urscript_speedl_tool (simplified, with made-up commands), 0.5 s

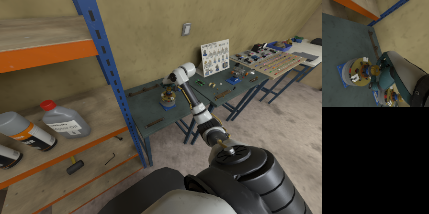R 62 463 593, 15 94 29, -90 1 44, 22, tips 16 21 107, 17 73 108, 6 44 74, -10 41 65, -22 40 58. Base. Head -31 46. Camera 611, 1 73 68, 100 -1 0

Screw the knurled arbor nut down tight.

speedl(in_tool([-0.001, 0.012, -0.006, -0.87, -0.56, -1.49]), a=5)
rq_move(197)
set_thumb([0.000, 0.000, 0.000])
set_index([0.000, 0.000, 0.000])
set_middle([0.000, 0.000, 0.000])
set_ring([0.000, 0.000, 0.000])
set_little([0.001, -0.003, 0.003])
set_base([0.000, 0.000, 0.000])
set_head([0.00, 0.00])
